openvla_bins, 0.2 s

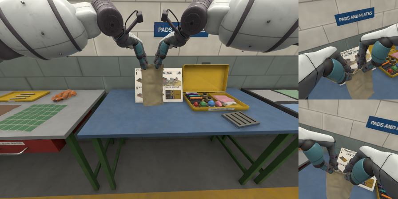R 43 -187 536, -37 73 57, -8 -64 77, 0, tips 21 49 153, 32 63 155, 6 63 153. L -25 -183 534, 37 72 58, -6 64 -76, 0, tips 19 -50 154, 31 -64 155, 5 -64 155. Base. Camera 1300, 0 -88 -48

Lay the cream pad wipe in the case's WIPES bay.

128 128 128 128 128 128 0 128 128 128 128 128 128 128 128 128 128 128 128 128 128 128 0 128 128 128 128 128 128 128 128 128 133 101 128
